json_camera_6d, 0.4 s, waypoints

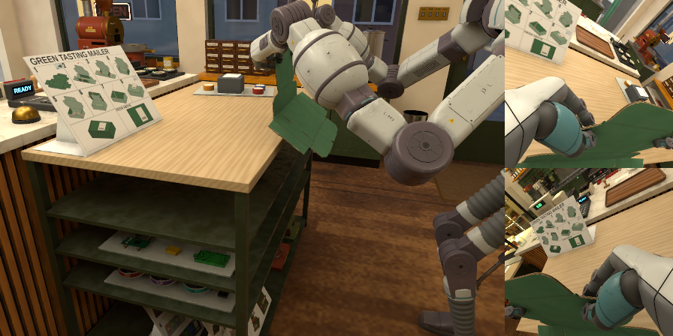R 135 -423 1360, -11 78 -62, -92 15 36, 0, tips 20 45 153, 30 61 153, 5 66 155. L 76 -341 1171, 39 13 91, 92 -15 -37, 0, tips 22 -52 152, 31 -69 154, 6 -72 153. Base. Camera 1240, 1 -92 -39
{"right": {"position": [0.135, -0.423, 1.360], "rotation": [-0.367, -0.609, -0.703, -0.923, 0.145, 0.355], "gripper": 0.000, "thumb": [0.020, 0.045, 0.153], "index": [0.030, 0.061, 0.153], "middle": [0.005, 0.066, 0.155]}, "left": {"position": [0.076, -0.341, 1.171], "rotation": [-0.086, -0.980, 0.178, 0.916, -0.148, -0.372], "gripper": 0.000, "thumb": [0.022, -0.052, 0.152], "index": [0.031, -0.069, 0.154], "middle": [0.006, -0.072, 0.153]}, "base": [0.000, 0.000, 0.000]}

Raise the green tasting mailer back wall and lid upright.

{"right": {"position": [0.006, -0.395, 1.415], "rotation": [-0.430, -0.598, -0.677, -0.899, 0.215, 0.381], "gripper": 0.000, "thumb": [0.027, 0.070, 0.144], "index": [0.028, 0.040, 0.142], "middle": [0.005, 0.064, 0.155]}, "left": {"position": [-0.053, -0.313, 1.226], "rotation": [-0.158, -0.966, 0.203, 0.892, -0.227, -0.390], "gripper": 0.000, "thumb": [0.027, -0.075, 0.142], "index": [0.030, -0.053, 0.147], "middle": [0.006, -0.066, 0.151]}, "base": [0.000, 0.000, 0.000]}
